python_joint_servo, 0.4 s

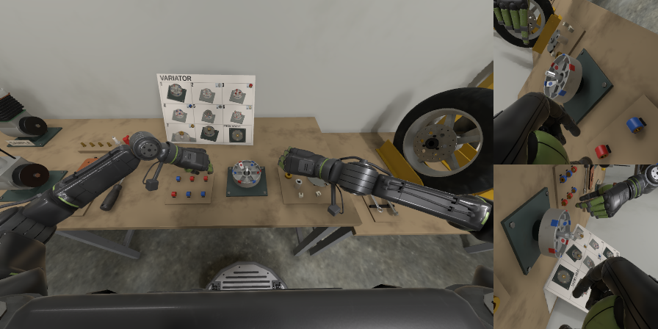R joints 49 68 -69 132 25 -31 -18, 461 -157 919, 82 -3 -57, 6 100 3, 23, tips 15 21 124, 15 74 125, 6 43 74, -10 40 66, -22 39 60. L joints 45 52 -52 109 81 -60 -52, 460 156 853, 31 0 -95, -1 100 -1, 16, tips 15 -25 124, 16 -69 125, 6 -43 75, -10 -40 66, -22 -39 60. Torso joints 390. Base. Head -1 51. Camera 98 -1 1352, 62 -1 -78, -2 -100 0
right.servo_j([0.859, 1.182, -1.210, 2.306, 0.441, -0.548, -0.320])
right.gripper.move(0.023)
right.move_thumb(0.015, 0.021, 0.124)
right.move_index(0.015, 0.074, 0.125)
right.move_middle(0.006, 0.043, 0.074)
right.move_ring(-0.010, 0.040, 0.066)
right.move_little(-0.022, 0.039, 0.060)
left.servo_j([0.791, 0.907, -0.910, 1.902, 1.414, -1.043, -0.910])
left.gripper.move(0.016)
left.move_thumb(0.015, -0.025, 0.124)
left.move_index(0.016, -0.069, 0.125)
left.move_middle(0.006, -0.043, 0.075)
left.move_ring(-0.010, -0.040, 0.066)
left.move_little(-0.022, -0.039, 0.060)
torso.move(0.390)
base.move(0.000, 0.000, 0.000)
head.move(-0.016, 0.897)

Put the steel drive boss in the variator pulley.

right.servo_j([1.086, 1.220, -1.251, 2.239, 1.104, -0.763, -0.373])
right.gripper.move(0.022)
right.move_little(-0.021, 0.039, 0.060)
left.move_index(0.015, -0.069, 0.125)
left.move_little(-0.021, -0.039, 0.060)
